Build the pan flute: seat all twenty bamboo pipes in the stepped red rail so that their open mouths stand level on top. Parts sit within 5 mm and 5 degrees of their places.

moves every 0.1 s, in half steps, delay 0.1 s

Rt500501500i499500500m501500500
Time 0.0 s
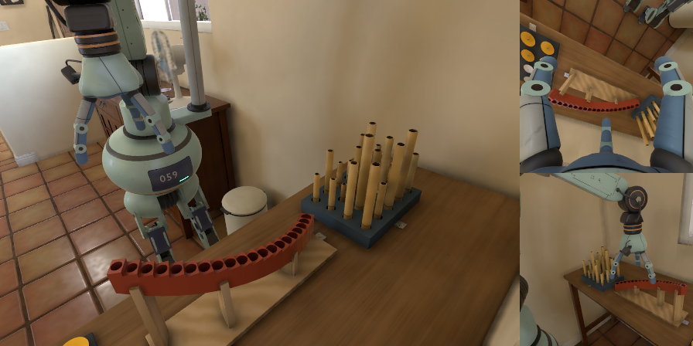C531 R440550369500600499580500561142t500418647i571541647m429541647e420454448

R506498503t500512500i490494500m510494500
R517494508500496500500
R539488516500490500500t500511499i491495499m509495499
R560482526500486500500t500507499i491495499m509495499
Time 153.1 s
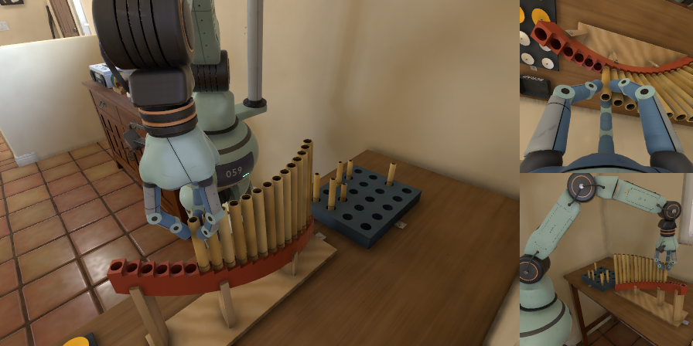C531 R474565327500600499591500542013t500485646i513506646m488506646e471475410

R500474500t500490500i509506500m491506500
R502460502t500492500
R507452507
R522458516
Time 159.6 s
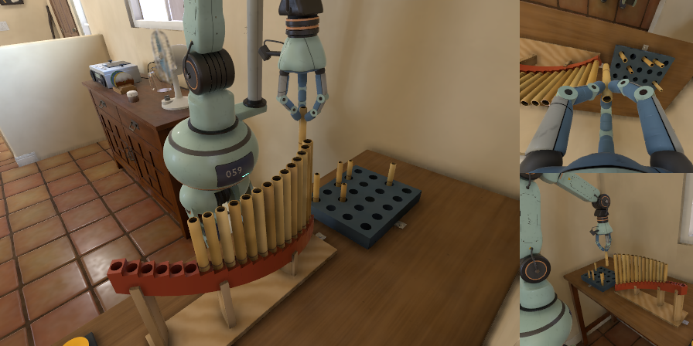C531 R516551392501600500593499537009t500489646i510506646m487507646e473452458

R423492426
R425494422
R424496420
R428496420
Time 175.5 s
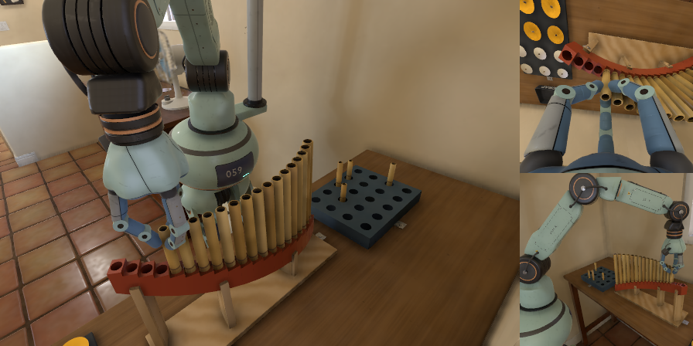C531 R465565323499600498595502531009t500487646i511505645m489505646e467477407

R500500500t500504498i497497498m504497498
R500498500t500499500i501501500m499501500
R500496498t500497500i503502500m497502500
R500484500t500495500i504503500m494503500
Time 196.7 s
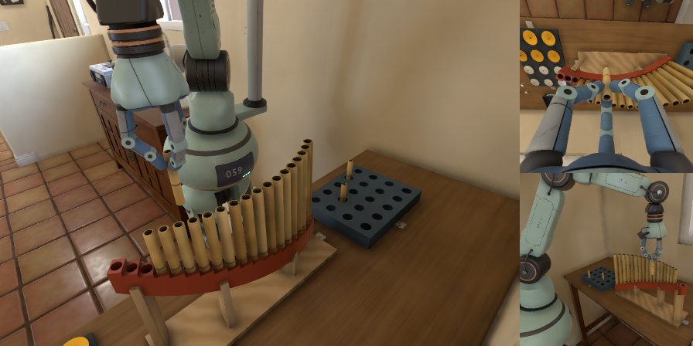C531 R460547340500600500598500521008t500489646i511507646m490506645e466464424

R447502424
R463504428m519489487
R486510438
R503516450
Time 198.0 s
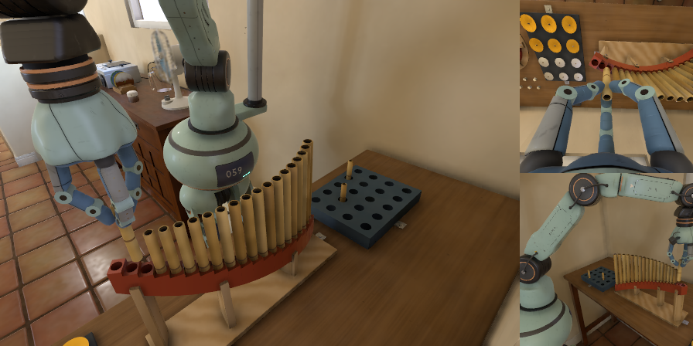C531 R454552320500600500598500521008t500489646i511507646m490506645e462478406

R508510501
R506510501
R504512500
R502516500500500498500
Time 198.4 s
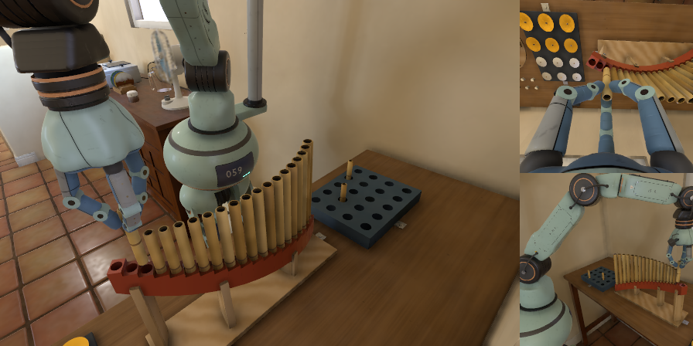C531 R456555320500600500598500521008t500489646i511507646m490506645e463479406

R500520498
R500520500
hold
hold
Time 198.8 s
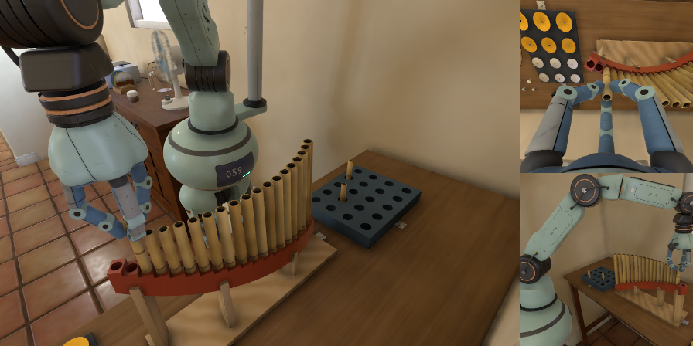C531 R456558320500600500598500521008t500489646i511507646m490506645e463479405

R500500498
hold
R500502500
R500508502
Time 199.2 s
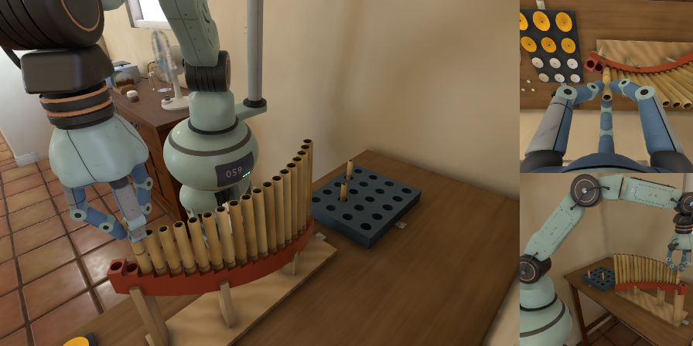C531 R456558320500600500598500521008t500489646i511507646m490506645e463479405

R498514500
R498522500500500498500
R500530500
R500528500t501515492m520491487
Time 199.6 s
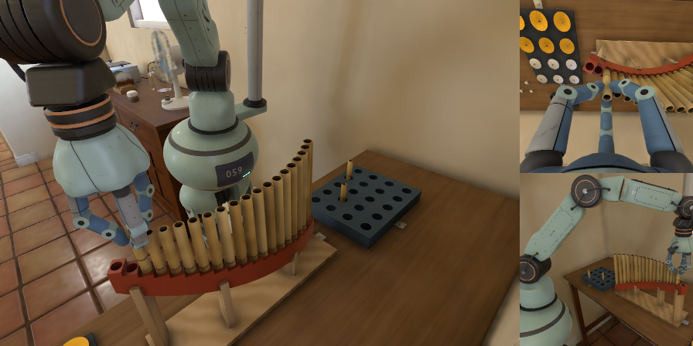C531 R455563320501600500598499521008t500489646i511507646m490506645e463480404

R500520500
hold
hold
Rt501511494i485491491m515492491
R500500500t500504498i495497497m505497497
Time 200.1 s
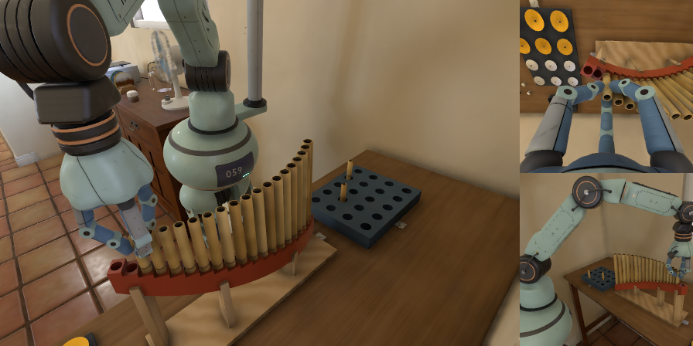C531 R455566320501600500598499521008t500489646i511507646m490506646e463481404

R500498500t500499500i501500500m499500500
R500494500t500497500i502501500m497502500
R500484500t500495500i504502500m496502500
R500472500t500489500i509505500m491505500
R501462506i508504500
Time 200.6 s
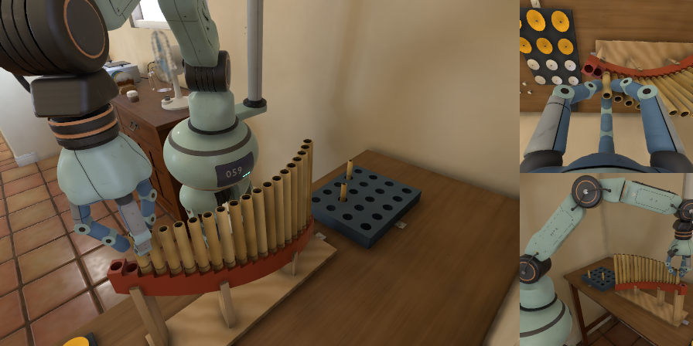C531 R455563320501600500598499521016t500484646i514508646m487508646e463480404

R505454515i505503501m494503501
R515462532
R529476549
R545488569
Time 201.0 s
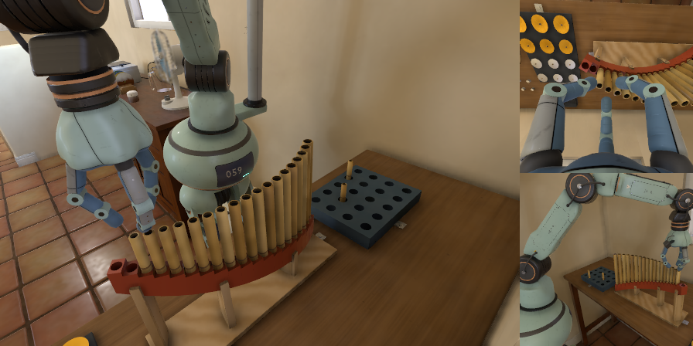C531 R459554326501600500598499521032t500476646i521512647m480512647e465473411

R556498584
R561504591
R563508591500502500500
R562510587
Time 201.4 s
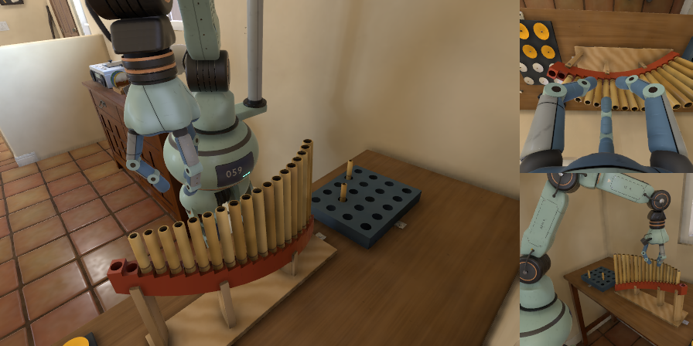C531 R470555343501600499598499521032t500476646i521512647m480512647e469465423

R562510587
R561512589
R561512589
R563512589502502500500
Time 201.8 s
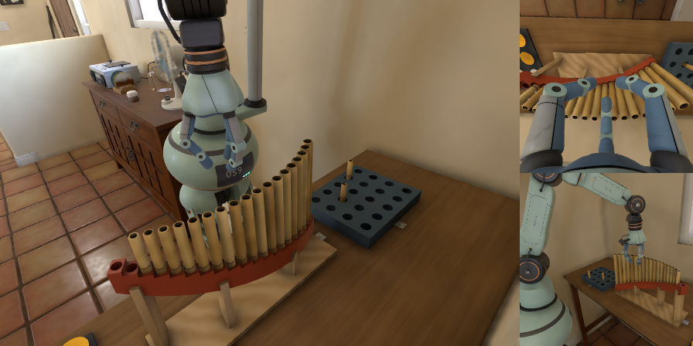C531 R483557362501600499598499520032t500476646i521512647m480512647e472457438

R563512589
R564512587
R564512587
R564512585502502498500
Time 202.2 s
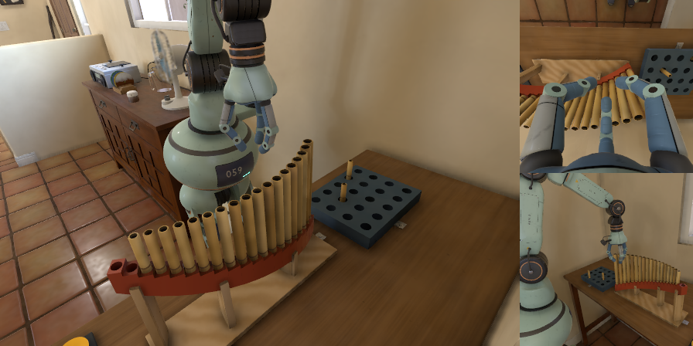C531 R499560384500600499598500519032t500476646i521512647m480512647e473453454

R566514583
R571518577
R577522572
R580530564502502500500
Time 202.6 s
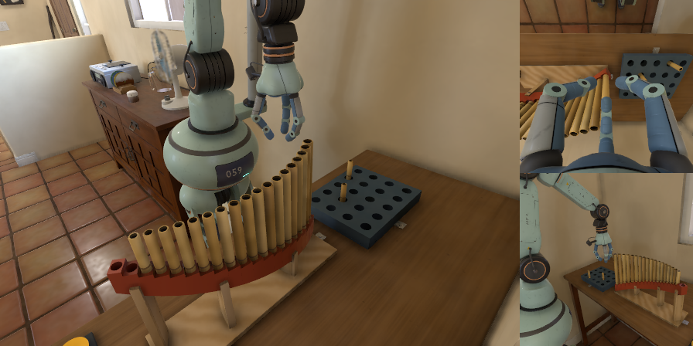C531 R514564401501600499598499518032t500476646i521512647m480512647e472452459

R582538561
R585542553
R584544549
R586548549500500498500
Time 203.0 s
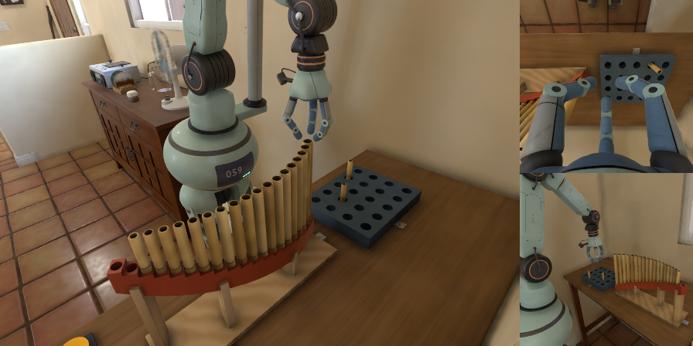C531 R532573413500600500599500517032t500476646i521512647m480512647e480454454

R586548549
R586550549500502498500
R584552547
R578552542
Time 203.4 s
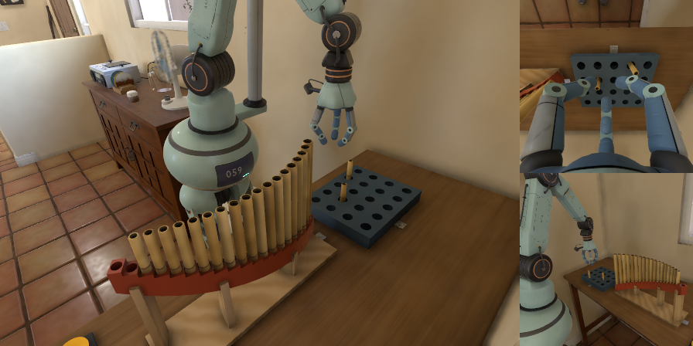C531 R550584424500600499599500516032t500476646i521512647m480512647e495459450

R567550535
R550548527
R532540517
R517530508
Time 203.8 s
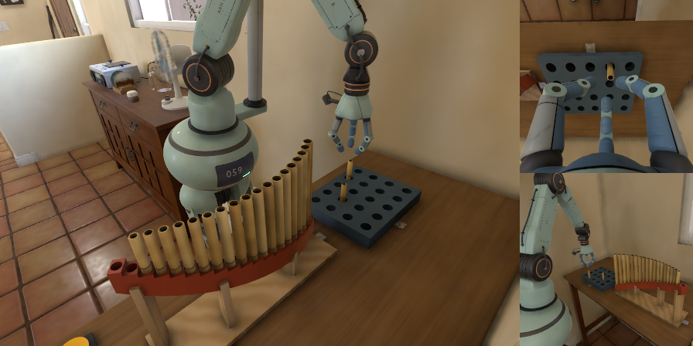C531 R560593430500600500599500516032t500476646i521512647m480512647e505464449

R506520503
R500510500
R500502500
hold
